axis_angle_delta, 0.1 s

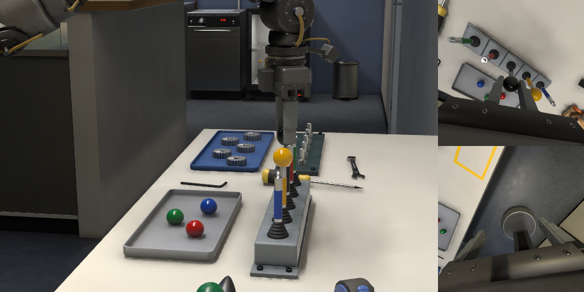R 457 19 272, 0 0 -100, 0 -100 0, 110. L 534 589 177, 0 1 -100, 92 -40 0, 31. Camera 1467 -194 456, -80 55 -24, 57 82 -1

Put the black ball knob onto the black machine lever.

right position: 0.0 0.0 0.0
left position: 0.0 0.1 -0.3; rotation: -0.03 -0.14 -0.99 0.1; gripper: 2.1
